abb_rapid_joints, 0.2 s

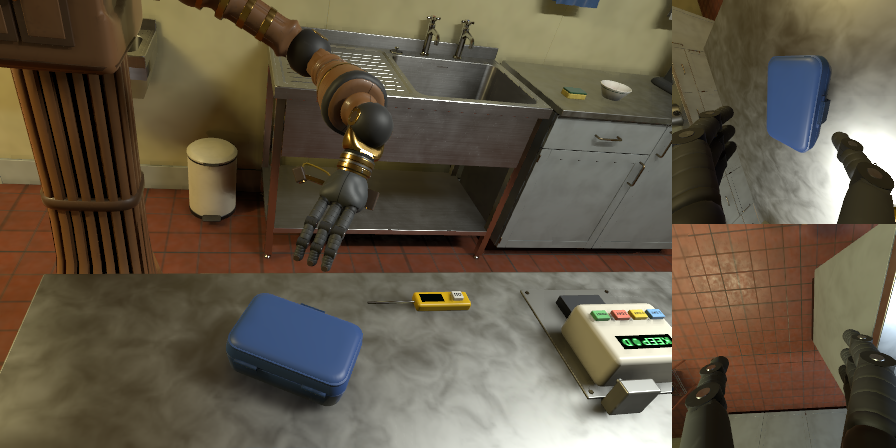R joints 54 0 62 0 -115 -90, 700 -237 214, 0 0 -100, 0 100 0, 126, tips 0 -75 145, 23 74 147, 0 74 147, -23 74 147. L joints 6 63 83 -91 62 139, 580 546 181, 54 -33 -78, -68 37 -63, 113, tips 0 66 145, 23 -65 147, 0 -65 147, -23 -65 147. Torso joints 905. Camera 1156 397 699, -77 22 -60, 16 98 15
T_ROB_R: MoveAbsJ [53.6,0.0,61.5,0.0,-115.2,-90.0], vmax, fine, tool0;
T_ROB_R: g_MoveTo 126.1;
T_ROB_R: Set_thumb [0.0,-75.3,145.1];
T_ROB_R: Set_index [23.0,73.6,146.7];
T_ROB_R: Set_middle [0.0,73.6,146.7];
T_ROB_R: Set_ring [-23.0,73.6,146.7];
T_ROB_L: MoveAbsJ [5.6,63.5,83.1,-91.3,62.1,139.0], vmax, fine, tool0;
T_ROB_L: g_MoveTo 112.9;
T_ROB_L: Set_thumb [0.0,65.9,145.0];
T_ROB_L: Set_index [23.0,-64.7,147.0];
T_ROB_L: Set_middle [0.0,-64.7,146.9];
T_ROB_L: Set_ring [-23.0,-64.8,146.8];
Set_torso [905.0];

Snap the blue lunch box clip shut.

T_ROB_L: MoveAbsJ [4.1,69.0,85.3,-86.3,61.4,140.7], vmax, fine, tool0;
T_ROB_L: g_MoveTo 120.5;
T_ROB_L: Set_thumb [0.0,70.9,145.0];
T_ROB_L: Set_index [23.0,-69.7,147.0];
T_ROB_L: Set_middle [0.0,-69.7,146.9];
T_ROB_L: Set_ring [-23.0,-69.8,146.8];
